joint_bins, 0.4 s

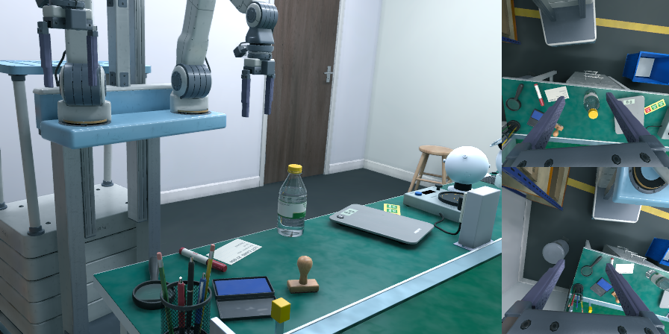R joints 33 -5 113 0 73 -33, 527 -344 401, 0 0 -100, 0 100 0, 80. L joints -9 6 117 0 57 9, 609 130 316, 0 0 -100, 0 100 0, 80. Torso joints 717. Camera 1401 -794 486, -63 73 -26, 75 66 5

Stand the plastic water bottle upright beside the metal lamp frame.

128 128 128 128 128 128 255 131 133 126 128 116 119 198 128
